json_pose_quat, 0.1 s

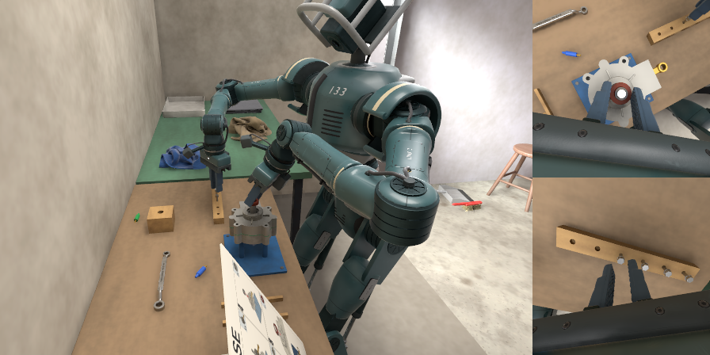R 379 -190 77, -1 0 -100, 30 -95 0, 20. L 351 84 175, 30 -37 -88, -77 -64 0, 29. Base. Camera 606 782 598, -34 -83 -44, -93 37 2
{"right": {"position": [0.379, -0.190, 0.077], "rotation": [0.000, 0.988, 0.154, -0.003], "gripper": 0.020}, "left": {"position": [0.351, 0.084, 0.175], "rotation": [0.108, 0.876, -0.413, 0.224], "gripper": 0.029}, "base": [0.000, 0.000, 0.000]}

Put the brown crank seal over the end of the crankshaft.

{"left": {"position": [0.351, 0.084, 0.156], "gripper": 0.000}}
